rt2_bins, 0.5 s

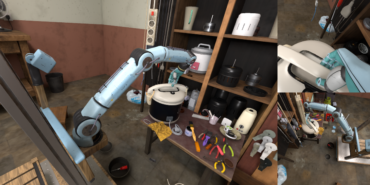R 957 -151 676, -33 -7 -94, 60 76 -26, 30, tips 15 23 124, 21 69 125, 4 68 126, -13 68 122, -27 66 109. Camera 84 -601 1078, 66 59 -46, 69 -72 7

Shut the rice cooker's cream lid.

0 132 125 115 141 142 129 214 128 128 128 128 128 128 128 128 128 128 128 128 128 128 128
